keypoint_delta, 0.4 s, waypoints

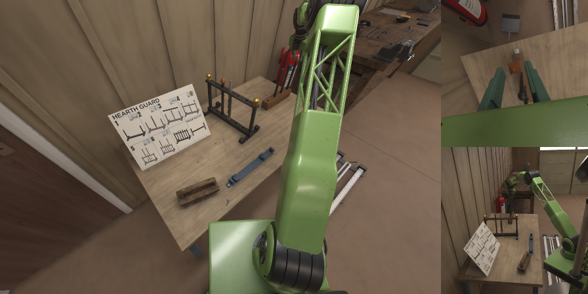R 476 481 1076, 25 95 21, 65 0 -76, 39. Base. Camera 1487, 0 78 62, 100 0 0

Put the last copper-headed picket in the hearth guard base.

R505514504498500500498500500 B500500500
